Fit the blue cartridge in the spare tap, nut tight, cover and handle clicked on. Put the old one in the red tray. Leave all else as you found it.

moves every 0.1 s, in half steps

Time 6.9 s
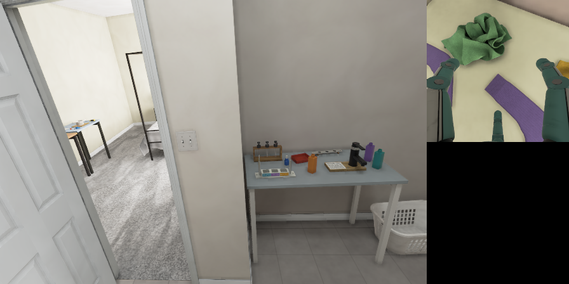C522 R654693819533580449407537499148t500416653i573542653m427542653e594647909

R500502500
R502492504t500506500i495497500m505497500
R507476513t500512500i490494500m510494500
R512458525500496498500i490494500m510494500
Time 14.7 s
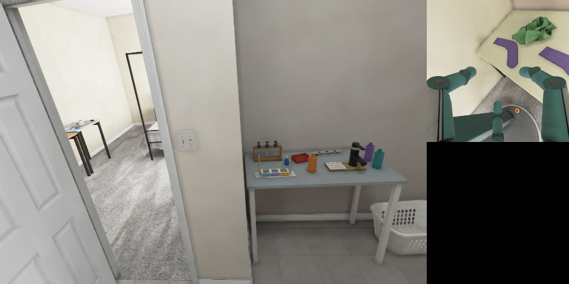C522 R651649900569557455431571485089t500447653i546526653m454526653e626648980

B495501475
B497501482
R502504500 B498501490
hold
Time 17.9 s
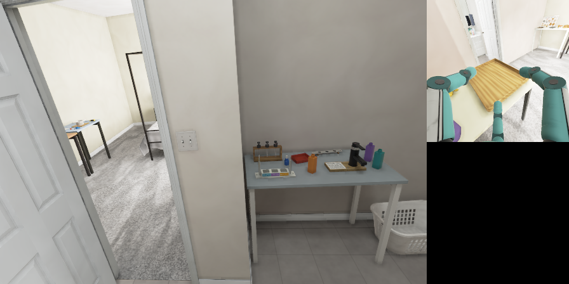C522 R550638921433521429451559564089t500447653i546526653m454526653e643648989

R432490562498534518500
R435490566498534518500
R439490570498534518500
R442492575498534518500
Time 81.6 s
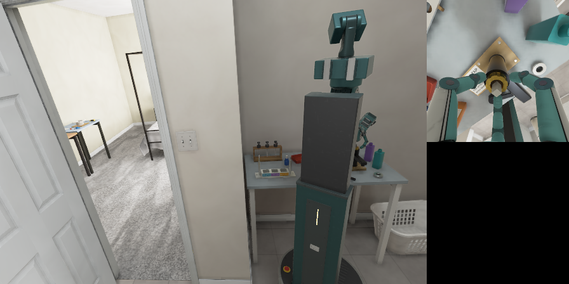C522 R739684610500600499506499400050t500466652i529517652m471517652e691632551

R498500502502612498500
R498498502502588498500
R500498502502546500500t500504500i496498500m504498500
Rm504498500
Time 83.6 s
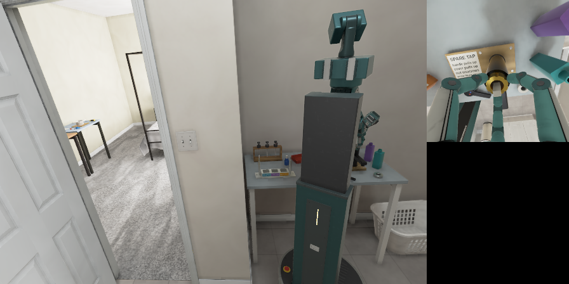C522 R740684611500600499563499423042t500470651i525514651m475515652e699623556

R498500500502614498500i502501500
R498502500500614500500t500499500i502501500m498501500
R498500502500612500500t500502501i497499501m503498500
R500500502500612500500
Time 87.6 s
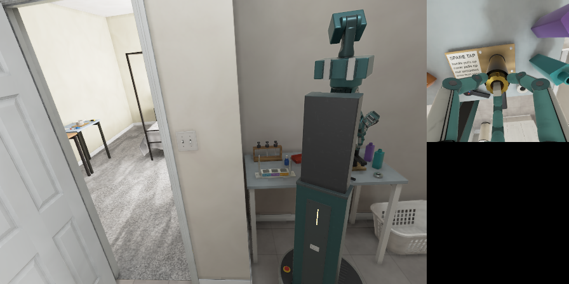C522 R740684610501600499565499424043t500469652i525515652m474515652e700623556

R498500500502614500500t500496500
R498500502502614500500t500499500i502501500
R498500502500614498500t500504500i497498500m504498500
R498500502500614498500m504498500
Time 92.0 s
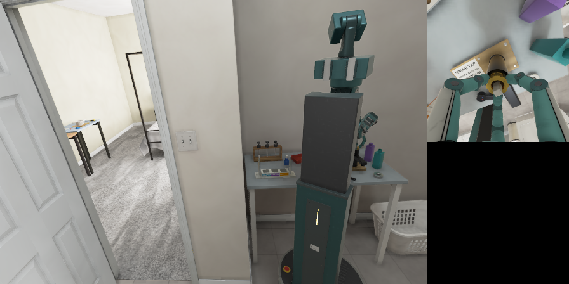C522 R739684611500600499554499416034t500473652i522513652m479512651e697625554

R500500500500392502500t500499500i501500500m499500500
R498498500500428502500t500499500m499501500
R498500500500476500500t500498500i501501500m498501500
R500500500500536500500t500498500i501501500m498501500
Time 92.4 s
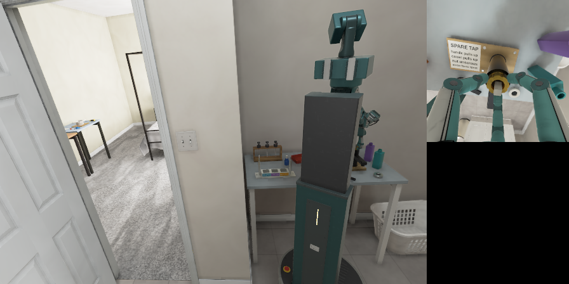C522 R739684611500600500589500454039t500471652i524514652m477514652e705614561

R500500500500584500500t500496500i503502500m496502500
R498500498500608500500
R498500500500614498500i504502500m497502500
R498500500500614498500t500499500m498501500
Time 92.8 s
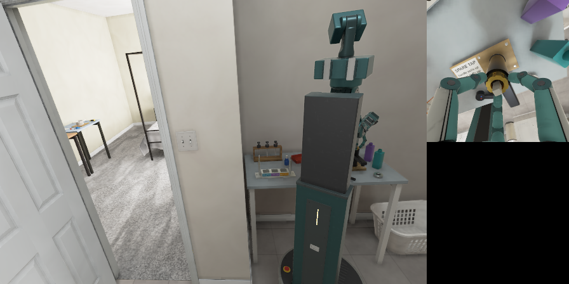C522 R739684610500600499538499408046t500468652i527516652m473516652e695628553

R498500500500612500500t500501501i498499501m501500501
R498500502502612500500t500504500i496498500m503498500
R500500502502608498500
R500500502500572498500t500505500i496498500m504498500
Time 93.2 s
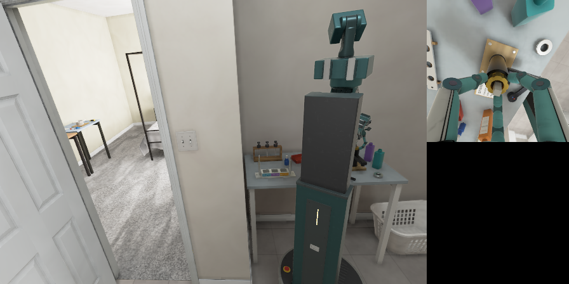C522 R739684610500600500460500408042t500470652i525514652m474515652e685635549

R498500502500524500500t500502499i497498499
R498500500500464500500t500511496i485492494m514492495
R500502498498416502500t500519492i476486487m523487488
R500500498500392502500t500515494i481489490m517490491
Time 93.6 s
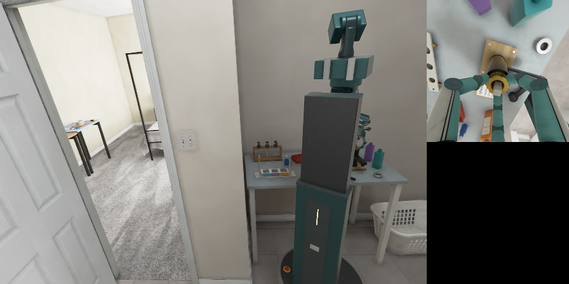C522 R739684611500600499475499403035t500473652i522513652m478513652e687634549

R500500500500386500500
R500500500500386500500t500516494i481489490m518490491
R500500500500386502500t500513495i483490492m515491493
R500500500500388502500t500505499i493496498m506497498
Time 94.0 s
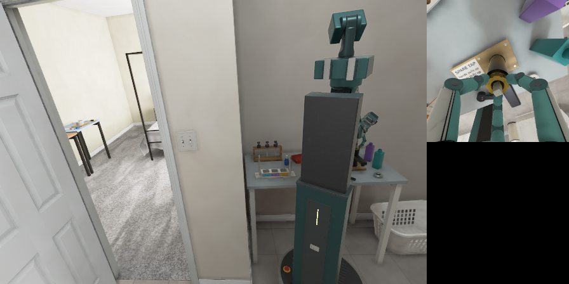C522 R739684611500600499554499416034t500474652i522513652m478512651e697625554

R500500500500392502500t500499500i501500500m499500500
R498500500500428502500t500499500
R498500500500476500500t500498500i501501500m499501500
R500500500500536500500t500498500i501501500m498501500
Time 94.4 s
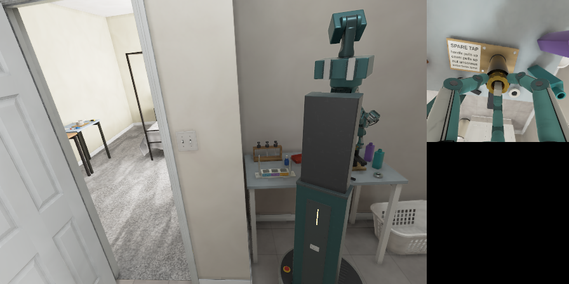C522 R739684611500600500588500453039t500472652i524514652m477514652e705614561

R500500500500584500500t500495500i504503500m495503500
R498500498500608500500i505503500m495503500
R498500498500612498500
R498500500500612498500
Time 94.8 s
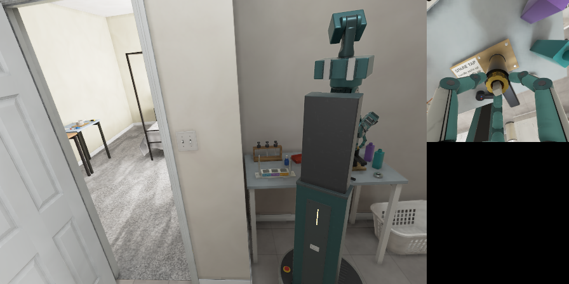C522 R739683610500600499539499408049t500467652i528516652m472516652e695628553

R498500502502614500500t500501500i498499500m501499500
R498500502502614500500t500504500i496498500m503498500
R500500500500608500500
R500500502500570498500t500504500i496498500m503498500
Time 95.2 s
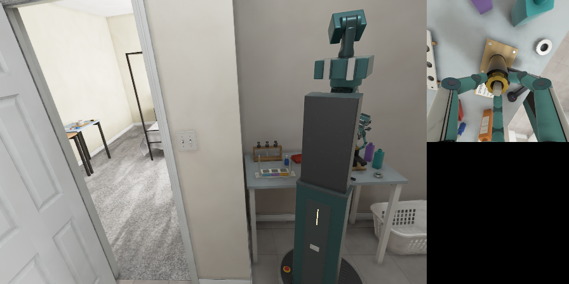C522 R739683610499600500460499409044t500470652i526515652m473515652e685635549

R498500502500528498500t500504500i496498500m503498500
Rm503498500
R500500500t500503499i496497498m504498499
R500500500500494500500t500514494i482489491m517490492
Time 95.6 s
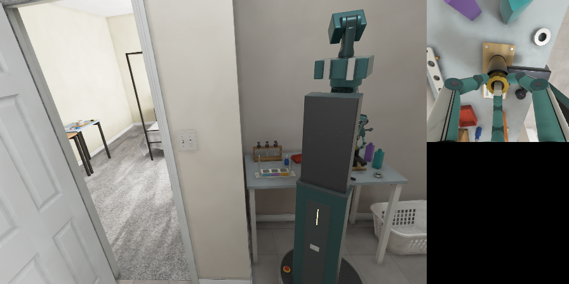C522 R739683611500600500448500414038t500472652i523513652m476514652e684636549

R500500498500458502500t500518492i477487487m522487488
R500500498500416502500i478487488m521488489
R500500498500394500500t500518492i477487487m522487488
R500500498500386500500t500520491i475485485m524486486
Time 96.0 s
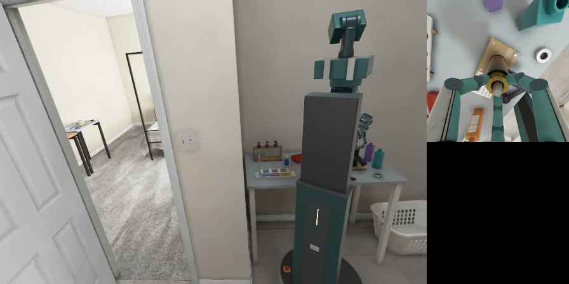C522 R739684611500600499495499400034t500474651i522512651m478513651e689633550

R500500498500386502500i474485485m525486486
R500500500500386502500t500517493i479488489m520488490
R500500500500386502500t500506498i492495497m508495497
R500500500500392502500t500499500i501500500m499500500
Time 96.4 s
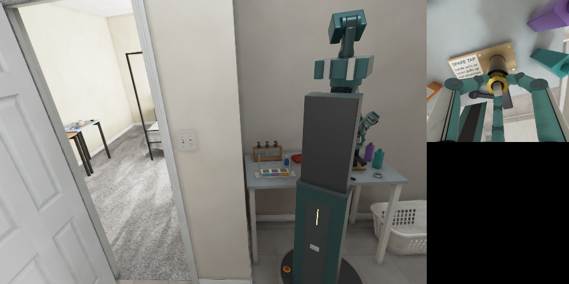C522 R739684611500600500570500429034t500474651i522513651m478513651e700621557

R498498500500428502500t500499500
R498498500500476500500t500498500i501501500m499501500
R500500498500536500500t500498500i501501500m499501500
R500500498500584500500t500496500i503502500m497502500
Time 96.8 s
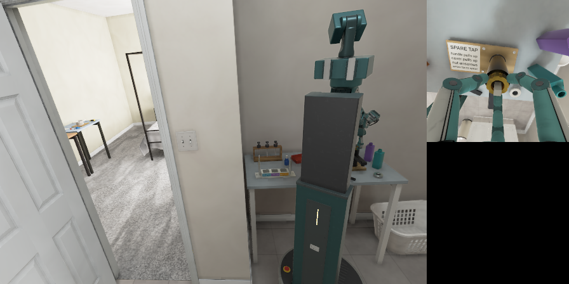C522 R739683611500600500584500445040t500471652i524514652m476514652e704617560

R498500498500608500500
R498498500500612500500i502501500
R498500502500614500500i502501500m498501500
R500500502500612498500t500500501i499500501m500500501
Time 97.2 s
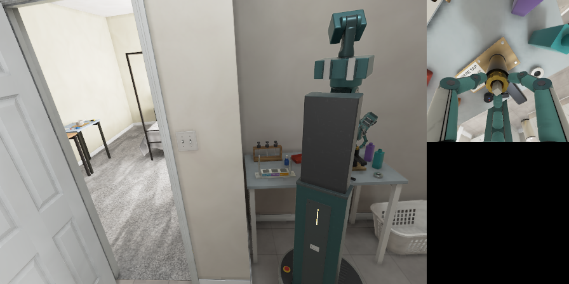C522 R739683610499600499519499402046t500468652i527515652m473515652e693630551

R498500500500612498500t500503501i497498501m503499501
R498500500500608500500
R498500502502572500500t500505500i496498500m504498500
R500500502502524498500t500502499i497498499
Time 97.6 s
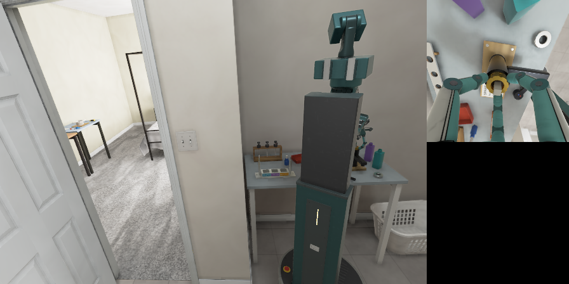C522 R739683611499600500451500413040t500471652i524514653m476514652e685635549

R500502500500464500500t500510497i487492495m512493495
R500502498498416502500t500513495i483490492m516491492
R500500500498392500500m515491493
R500500500500388500500t500513495i483490492m516491493
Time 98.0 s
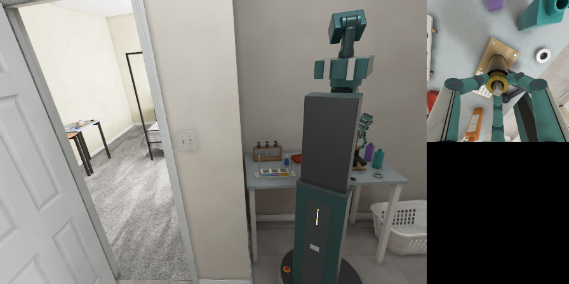C522 R739683611500600499496499400035t500473652i522513652m478513652e689633550

R500500500502386502500t500514494i482489490m517490491
R500500500502386502500t500512495i484491492m515491493
R500500500500386500500t500505499i494496498m506497498
R500500500500392500500t500499500i501500500m499500500
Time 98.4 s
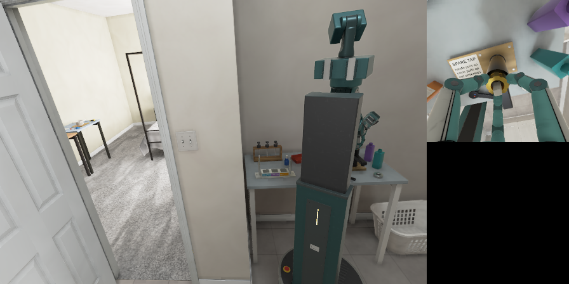C522 R739683611500600500570500429035t500473652i522513652m478513652e700622557

R500498500500428502500t500499500i501501500m499501500
R498500500500476502500t500498500i502501500m498501500
R500500500500536500500t500498500i502501500m498501500
R500500500500584498500t500495500i505503500m496503500
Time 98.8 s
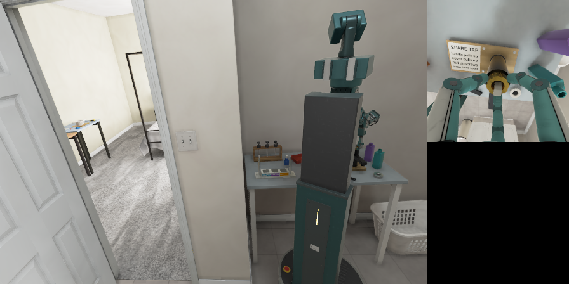C522 R739683611500600500584500445040t500471652i524514652m475514652e704616560

R498500498500608500500i505503500m495503500
R498500498500614500500
R500500500500614500500
R498500502500612500500t500501500i498499500m501499500
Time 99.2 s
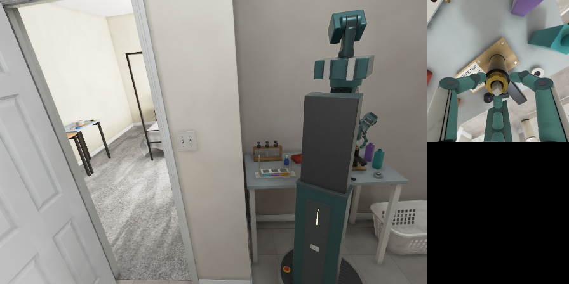C522 R739683610500600499519499402050t500467652i529517652m471517652e693630551

R498500502500612500500t500504500i496498500m503498500
R498500500500608500500
R498500502502572498500t500504500i496498500m503498500
R498500502500524498500t500504500i496498500m503498500
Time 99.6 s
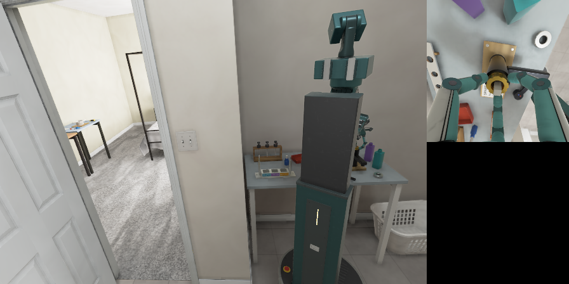C522 R739683611500600500451500413043t500471652i525515652m474515652e684635549

R500500498498464500500m503498500
R500500498498416502500t500500501m503498500
R500502500500390502500t500509497i488493495m511494496
R500502500502386500500t500513495i484491492m515491493
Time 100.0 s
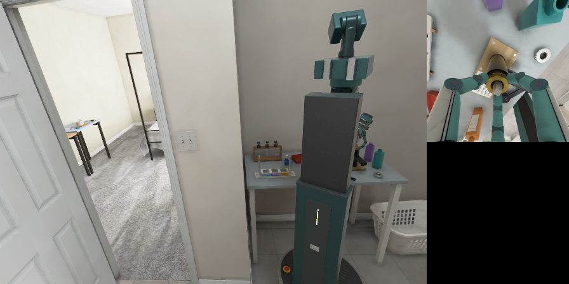C522 R739683611500600499496499400037t500472653i523513652m477513652e689633550

R500500500502384500500t500505498i494497498m505497498
R500500500500390500500t500499501i502501501m498501501
R500498500500426502500t500497501i503502501m497502501
R500498500500476502500t500497500m496502500
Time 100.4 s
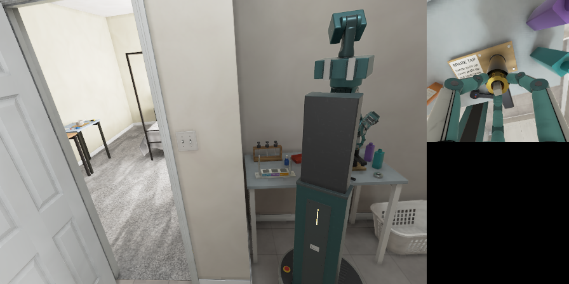C522 R739683611500600500563500422039t500471653i524514653m476514652e699623556

R500500500500536500500t500497500i503502500m496502500
R500500500500584500500t500496500i505503500m496502500
R498500498500610500500
R498498500500616498500t500503500i497498500m501499501
